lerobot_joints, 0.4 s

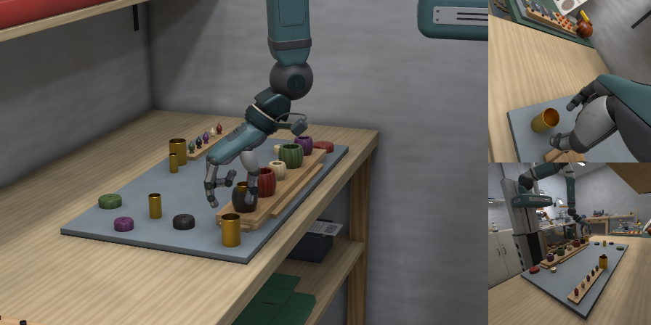R joints -33 68 115 -40 0, 438 264 94, 0 -1 -100, 84 55 0, 29, tips 15 16 124, 15 77 126, 6 44 74. Torso joints 844. Base. Camera -90 1494 623, 36 -88 -33, -93 -37 -2
{"j1.pos": -33.0, "j2.pos": 68.3, "j3.pos": 114.7, "j4.pos": -39.9, "j5.pos": -0.4, "grip.pos": 31, "thumb_x.pos": 15.3, "thumb_y.pos": 16.2, "thumb_z.pos": 124.4, "index_x.pos": 15.3, "index_y.pos": 77.4, "index_z.pos": 125.5, "middle_x.pos": 6.2, "middle_y.pos": 43.6, "middle_z.pos": 74.3, "t1.pos": 844.4, "forward.pos": 0.0, "left.pos": 0.0, "turn_left.pos": 0.0}

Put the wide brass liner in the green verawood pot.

{"j1.pos": -34.9, "j2.pos": 69.3, "j3.pos": 113.0, "j4.pos": -39.6, "j5.pos": 0.1, "grip.pos": 31, "thumb_x.pos": 15.4, "thumb_y.pos": 15.9, "thumb_z.pos": 124.4, "index_x.pos": 15.4, "index_y.pos": 77.3, "index_z.pos": 125.5, "middle_x.pos": 6.2, "middle_y.pos": 43.6, "middle_z.pos": 74.1, "t1.pos": 844.4, "forward.pos": -0.2, "left.pos": 0.0, "turn_left.pos": 0.0}
